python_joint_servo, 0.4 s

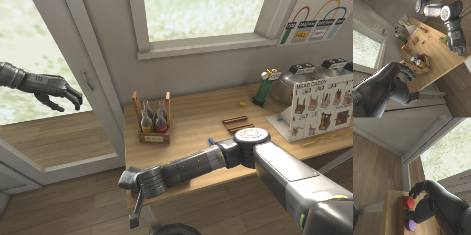R joints 60 9 -102 108 25 -61 42, 292 136 45, 16 -6 -99, 37 93 0, 37, tips 15 22 124, 24 73 125, 6 74 125, -10 40 66, -22 39 60. L joints 84 68 -71 90 115 -73 -61, 481 327 314, 21 0 -98, -21 98 -4, 34, tips 15 -22 124, 24 -71 125, 6 -71 125, -10 -40 66, -21 -39 60. Torso joints 382. Base. Head -5 46. Camera 72 -4 655, 69 -6 -72, -9 -100 0
right.servo_j([1.056, 0.149, -1.782, 1.884, 0.436, -1.065, 0.738])
right.gripper.move(0.037)
right.move_thumb(0.015, 0.022, 0.124)
right.move_index(0.024, 0.073, 0.125)
right.move_middle(0.006, 0.074, 0.125)
right.move_ring(-0.010, 0.040, 0.066)
right.move_little(-0.022, 0.039, 0.060)
left.servo_j([1.474, 1.186, -1.248, 1.576, 2.007, -1.266, -1.062])
left.gripper.move(0.034)
left.move_thumb(0.015, -0.022, 0.124)
left.move_index(0.024, -0.071, 0.125)
left.move_middle(0.006, -0.071, 0.125)
left.move_ring(-0.010, -0.040, 0.066)
left.move_little(-0.021, -0.039, 0.060)
torso.move(0.382)
base.move(0.000, 0.000, 0.000)
head.move(-0.089, 0.802)

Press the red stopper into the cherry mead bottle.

right.gripper.move(0.024)
right.move_thumb(0.015, 0.028, 0.124)
right.move_index(0.024, 0.065, 0.126)
right.move_middle(0.006, 0.065, 0.126)
right.move_ring(-0.010, 0.039, 0.066)
right.move_little(-0.021, 0.039, 0.060)
